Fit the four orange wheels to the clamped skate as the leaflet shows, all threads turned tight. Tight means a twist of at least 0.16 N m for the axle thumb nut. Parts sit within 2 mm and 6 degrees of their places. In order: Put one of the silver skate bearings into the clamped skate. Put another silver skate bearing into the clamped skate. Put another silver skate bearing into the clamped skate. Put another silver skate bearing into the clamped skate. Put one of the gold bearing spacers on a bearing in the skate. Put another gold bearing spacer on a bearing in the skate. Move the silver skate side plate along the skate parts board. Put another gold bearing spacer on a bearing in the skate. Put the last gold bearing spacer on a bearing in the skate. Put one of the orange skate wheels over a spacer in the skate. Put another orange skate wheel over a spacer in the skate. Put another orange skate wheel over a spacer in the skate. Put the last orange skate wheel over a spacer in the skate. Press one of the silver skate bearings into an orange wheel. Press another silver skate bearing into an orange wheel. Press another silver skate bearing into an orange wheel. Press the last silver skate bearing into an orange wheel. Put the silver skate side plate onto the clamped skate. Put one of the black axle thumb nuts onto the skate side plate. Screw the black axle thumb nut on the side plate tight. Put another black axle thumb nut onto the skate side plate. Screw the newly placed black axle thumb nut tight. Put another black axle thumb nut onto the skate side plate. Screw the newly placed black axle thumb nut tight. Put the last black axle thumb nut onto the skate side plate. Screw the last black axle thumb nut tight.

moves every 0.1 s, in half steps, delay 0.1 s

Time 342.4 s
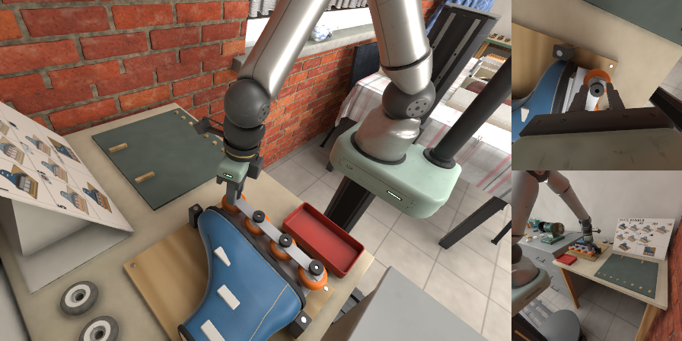C543 R506607338500600500526500596036e549485388

R500500500500412500500
R500500500500410500500
R500500500500414500500
R500500500500424500500
R500500500500442500500
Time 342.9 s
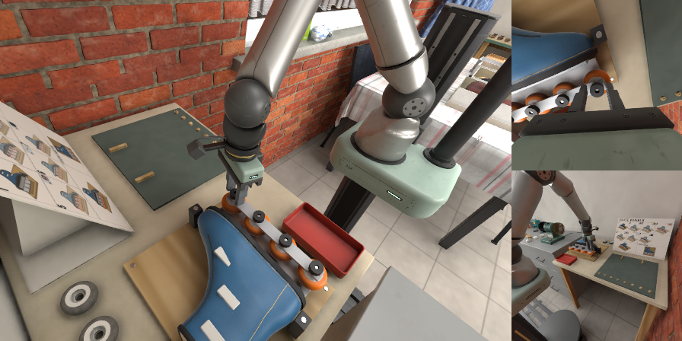C543 R505607338500600500446500584036e544489396

R500500500500470500500
hold
hold
hold
hold
R500500500500528500486
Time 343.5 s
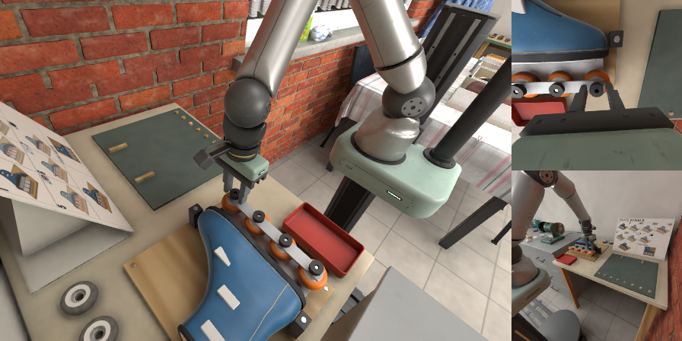C543 R506607339500600500425500566036e543491398

R500500500500558500500
R500500497500580500500
R499500499500596500500
R499500499500602500500
R499500499500602500500
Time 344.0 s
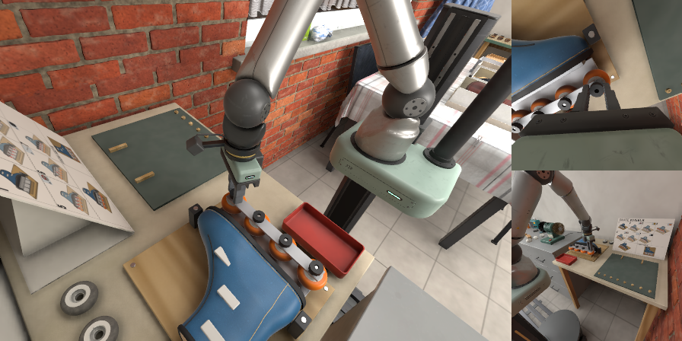C543 R506607339500600500473500596026e546488393

R499500499500602500500
R499500499500604500500
R499500499500604500500
R499500499501602501500
R499500499501602501500
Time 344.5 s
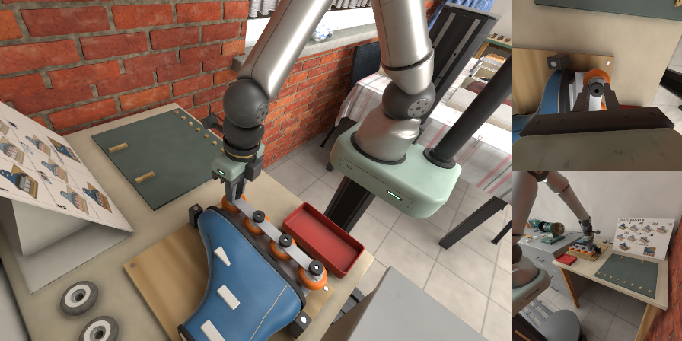C543 R506607339500600500565500576026e551484384

R499500499500602500500
R499500499499604501500
R499500499500604500500
R499500499500602500500
R499498499501602501500
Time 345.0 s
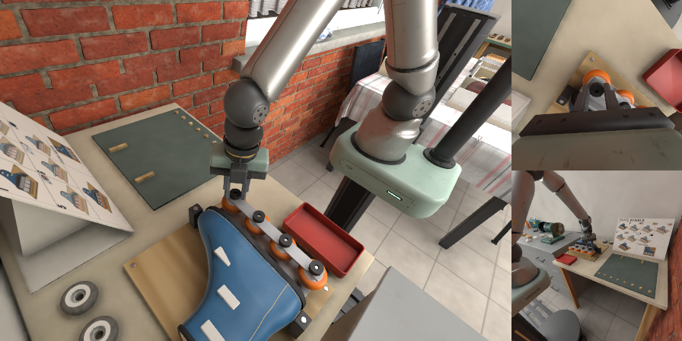C543 R506607339500600500599500489026e555482375

R499498499500602500500
R499498499499602501500
R499498499501602501500
R499498499500602500500
R499498499499604501500
